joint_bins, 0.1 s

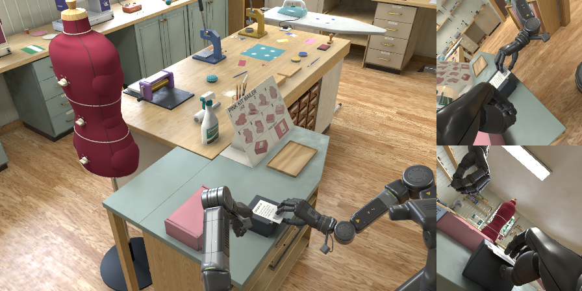R joints 113 33 -120 117 -20 -62 121, 602 -12 917, 75 34 -56, 51 23 83, 21, tips 15 30 125, 21 65 125, 4 66 125, -13 64 122, -27 67 109. L joints 119 44 -85 77 119 -83 -43, 569 202 994, 4 8 -100, -20 98 7, 0, tips 15 -41 124, 21 -51 126, 4 -49 125, -13 -51 121, -27 -53 109. Torso joints 156. Base. Camera -93 692 1920, 69 -44 -58, -55 -84 -2

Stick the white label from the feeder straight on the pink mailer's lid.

128 128 128 128 128 128 128 34 128 129 128 128 127 128 128 127 128 128 127 128 128 127 128 128 128 128 128 128 128 128 0 128 128 128 128 128 128 128 128 128 128 128 128 128 128 128 128 128 128 128
